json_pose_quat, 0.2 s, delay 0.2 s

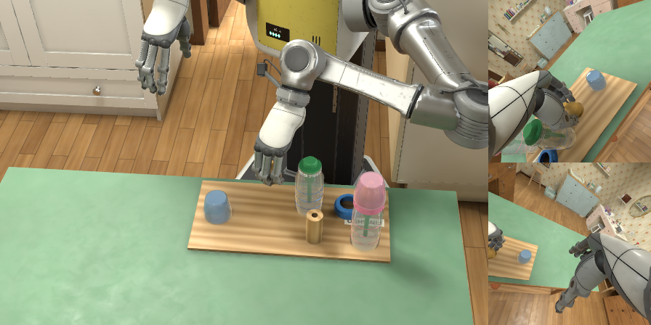R 559 -63 277, 0 0 -100, 100 0 0, 104, tips 9 -10 133, 25 112 135, 7 113 135, -11 113 131. L 570 154 100, 0 1 -100, -100 0 0, 26, tips 15 -30 134, 25 -73 135, 7 -72 136, -11 -67 131. Camera 1473 617 1106, -62 -36 -70, -47 88 -4
{"right": {"position": [0.559, -0.063, 0.277], "rotation": [0.000, -0.707, -0.707, 0.001], "gripper": 0.104, "thumb": [0.009, -0.010, 0.133], "index": [0.025, 0.112, 0.135], "middle": [0.007, 0.113, 0.135], "ring": [-0.011, 0.113, 0.131]}, "left": {"position": [0.570, 0.154, 0.100], "rotation": [0.003, -0.707, 0.707, 0.002], "gripper": 0.026, "thumb": [0.015, -0.030, 0.134], "index": [0.025, -0.073, 0.135], "middle": [0.007, -0.072, 0.136], "ring": [-0.011, -0.067, 0.131]}}

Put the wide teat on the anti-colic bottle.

{"left": {"position": [0.561, 0.197, 0.175], "rotation": [0.002, -0.611, 0.792, 0.000], "gripper": 0.010, "thumb": [0.015, -0.041, 0.131], "index": [0.024, -0.067, 0.134], "middle": [0.007, -0.067, 0.134]}}
